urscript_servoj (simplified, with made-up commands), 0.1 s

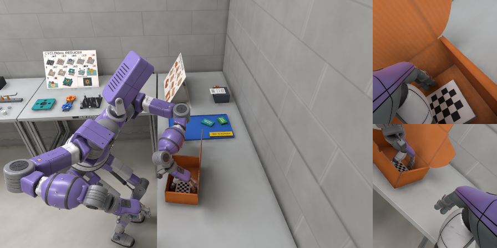R joints 90 120 -60 124 122 -48 -31, 349 -402 152, 0 0 -100, 87 50 0, 96, tips 15 -12 123, 24 106 124, 6 106 126, -10 40 66. L joints 121 1 -103 101 50 -92 113, 479 -110 18, 0 0 -100, -99 -16 0, 96, tips 15 12 123, 24 -105 124, 6 -105 125, -10 -41 65. Torso joints 331. Base. Camera 700 -898 1093, -20 76 -62, 97 26 0
right: servoj([1.5677, 2.0955, -1.0413, 2.1633, 2.1257, -0.8445, -0.5356])
right: rq_move(0)
right: set_thumb([0.015, -0.012, 0.123])
right: set_index([0.024, 0.106, 0.124])
right: set_middle([0.006, 0.106, 0.126])
right: set_ring([-0.010, 0.040, 0.066])
left: servoj([2.1050, 0.0189, -1.7942, 1.7573, 0.8800, -1.5984, 1.9700])
left: rq_move(0)
left: set_thumb([0.015, 0.012, 0.123])
left: set_index([0.024, -0.105, 0.124])
left: set_middle([0.006, -0.105, 0.125])
left: set_ring([-0.010, -0.041, 0.065])
set_torso([0.331])
set_base([0.000, 0.000, 0.0000])

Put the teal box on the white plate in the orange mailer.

right: set_index([0.024, 0.105, 0.124])
right: set_middle([0.006, 0.106, 0.125])
right: set_ring([-0.010, 0.040, 0.067])
left: servoj([2.1337, 0.0261, -1.7571, 1.7737, 0.9125, -1.6255, 1.9527])
left: set_middle([0.006, -0.106, 0.125])
